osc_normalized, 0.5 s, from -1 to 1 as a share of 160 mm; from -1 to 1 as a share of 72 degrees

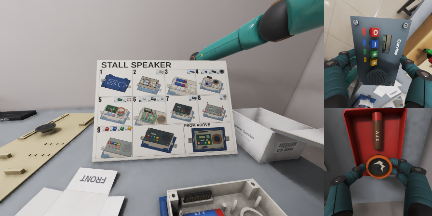R 459 -613 39, 1 0 -100, 76 -65 1, 49, tips 0 -34 145, 12 33 146, -12 33 147. L 335 269 134, 0 1 -100, 99 -17 0, 97, tips 0 58 145, 12 -56 147, -12 -56 147. Base. Head -46 22. Camera 173 -67 253, 64 -67 -37, -72 -69 0

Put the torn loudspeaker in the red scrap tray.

[0.001, 0.001, -0.019, 0.000, 0.000, 0.000, 0.45, 0.000, -0.022, 0.004, 0.000, 0.022, 0.003, 0.000, 0.021, 0.006, 0.000, 0.000, 0.000, 0.000, 0.000, 0.000, -0.30, 0.000, 0.000, 0.000, 0.000, 0.000, 0.000, 0.000, 0.000, 0.000, 0.000, 0.000, 0.000, 0.000, 0.000]
